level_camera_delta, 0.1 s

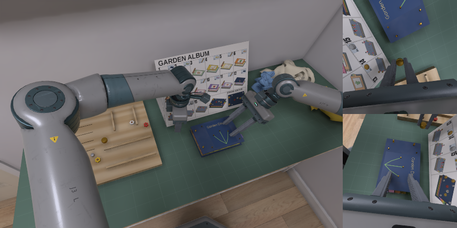R 257 669 397, -55 82 -18, -32 0 95, 50. L 34 646 391, 0 100 0, 2 0 -100, 23. Base. Camera 1522, 1 82 57, 100 -1 0

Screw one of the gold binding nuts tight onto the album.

R500501500500500500501 L556501499501495500477 B500500500
